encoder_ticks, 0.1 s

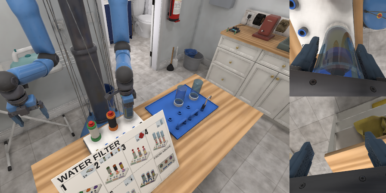R joints 25 -7 120 0 -113 -25, 351 -343 148, 0 0 -100, 0 100 0, 94. L joints -20 9 96 0 -104 101, 465 77 114, 0 1 -100, -99 16 0, 66. Torso joints 843. Base. Camera 973 -104 727, -63 35 -70, 47 88 2
2334,1968,3412,2047,766,1763,94,1820,2149,3136,2043,859,3194,66,843,0,0,2048

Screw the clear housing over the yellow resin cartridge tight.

2334,1968,3412,2047,766,1762,94,1820,2149,3135,2043,859,3193,52,843,0,0,2048
